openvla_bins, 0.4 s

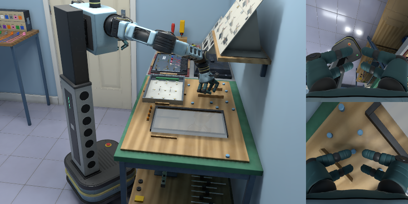R 319 -40 1583, 27 92 26, -75 38 -55, 18, tips 19 -17 107, 19 17 107, -19 15 107, -19 -16 107. L -247 -385 2114, -2 88 47, 99 -4 11, 15, tips 19 16 109, 19 -15 109, -19 -15 109, -19 16 109. Base. Camera 777, 2 -88 -47

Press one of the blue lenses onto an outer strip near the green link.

174 142 107 114 98 103 43 128 129 128 128 127 128 128 128 128 128 129 128 128 128 128 128 128 128 34 128 128 128 128 128 128 128 128 128 128 128 128 128 128 128
